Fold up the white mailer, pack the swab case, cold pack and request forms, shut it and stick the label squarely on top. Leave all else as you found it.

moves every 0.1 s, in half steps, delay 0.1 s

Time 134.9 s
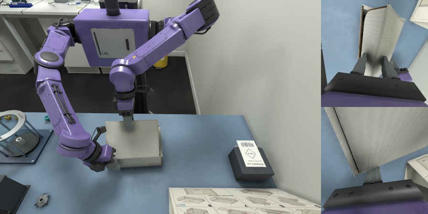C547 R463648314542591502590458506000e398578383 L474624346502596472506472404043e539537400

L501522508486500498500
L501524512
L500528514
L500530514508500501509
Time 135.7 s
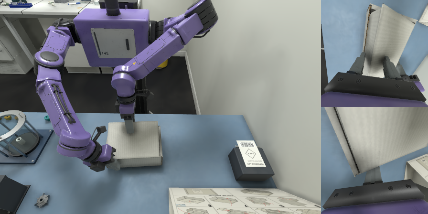C547 R463648314542591502590458506000e398578383 L474631349502598483507483402052e538539398

R482462486 L497540510544502505500
R460424477 L497542508530500504500
R436396480 L500534504518500502500
R418392494 L500512502
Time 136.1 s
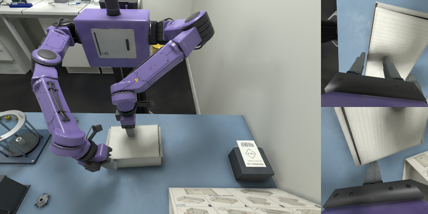C547 R460641312542591502590458506000e397576382 L474637351499600508506508401052e535547393

R405406517 L500466502
R401424534 L500422502e508468517
R425450535 L498420502
hold
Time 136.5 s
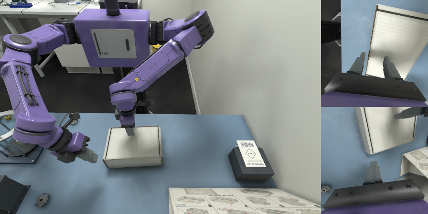C547 R445626314542591502590458505000e381563383 L474632351499599510506510401052e535546393

L500484500
hold
hold
hold
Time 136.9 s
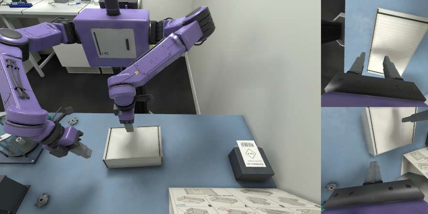C547 R442624316542591502590458505000e375560384 L474628351499599510506510401052e536544394

hold
hold
Le481476506
Le462452512
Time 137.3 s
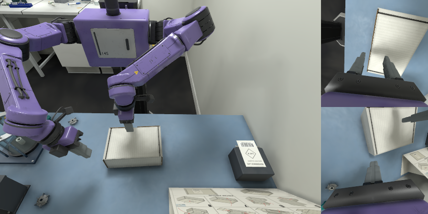C547 R442624316542591502590458506000e375560384 L473627351499599510506510401052e536544394

Le443434519
L498498502e435432522
Le428436526
Le435448522
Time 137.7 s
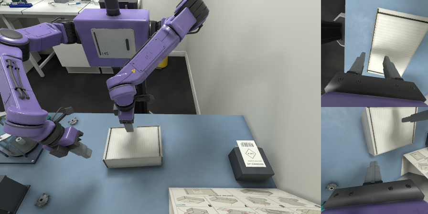C547 R442624316542591503590458506000e375560384 L473628351499599510506511401052e529535397

L502500498
hold
hold
hold
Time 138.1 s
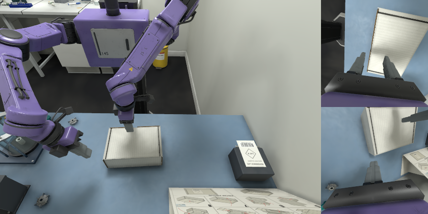C547 R442624316542591502590458506000e375560384 L473628351499599510506510401052e521529400

R461500524e450490512 L544504499487498510494
R424498547e406480529 L589508499474496519489
R389496565 L627512497460494527500
R384494575 L637512500454494527494
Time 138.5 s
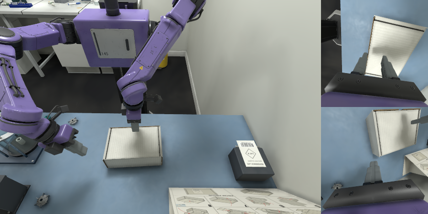C547 R435624319542591502590458505000e369558386 L482629350493600502507503400041e527528402

R382494576 L639512501449496522500
R387496571 L639512499448494516495
R417498550e423498551 L637512496444494509500
R454500529 L637510496445492503500
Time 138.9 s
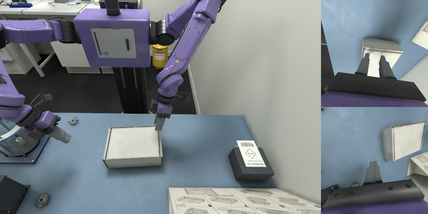C547 R416623331542591502590458505000e349554396 L505631350481595474511476404030e548526417

L629512497450492498500
L621510500456492495500e375426487
L617506500459490491500e339440448
L625502497458488485500e359474433
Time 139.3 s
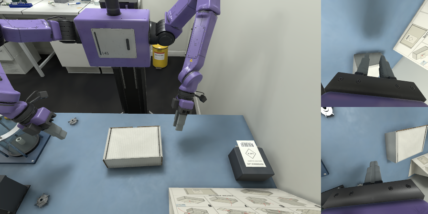C547 R413623334542591502590458506000e343555400 L525633350482584448515451414030e546519426

L640500493452484478500e410508429
L654502494453480472500
L661504497455476468500
L663506501462472463500
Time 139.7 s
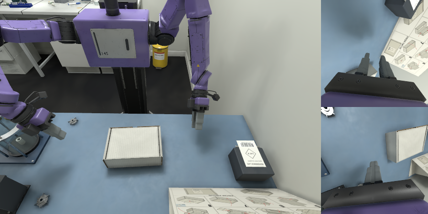C547 R412624334542591502590458505000e343555400 L544633350493572430515432428030e529517415

L659508505469470460500
L658508507475468459500e519562442
L658510507481468457500e524564449
L658512509489468460500
